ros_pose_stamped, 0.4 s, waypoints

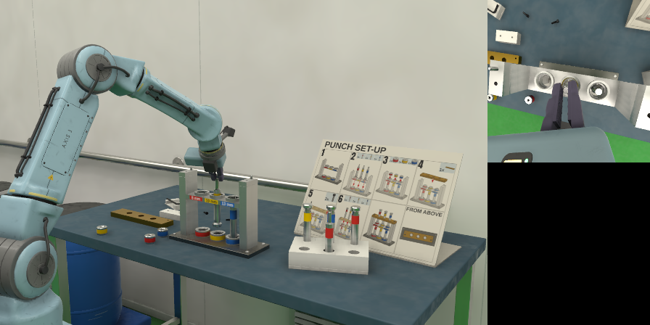R 659 -6 193, 53 21 -82, 34 -94 -2, 9. Base. Camera -463 -901 497, 80 58 -18, 59 -81 0
pose: {position: {x: 0.6588, y: -0.0055, z: 0.1926}, orientation: {x: -0.941, y: -0.161, z: -0.293, w: 0.061}}
gripper: {position: 0.0091}
base: {forward: 0.0000, left: 0.0000, turn_left: 0.000}

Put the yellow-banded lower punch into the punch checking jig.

pose: {position: {x: 0.6584, y: -0.0064, z: 0.1622}, orientation: {x: -0.941, y: -0.161, z: -0.292, w: 0.062}}
gripper: {position: 0.0000}
base: {forward: -0.0002, left: 0.0000, turn_left: 0.000}
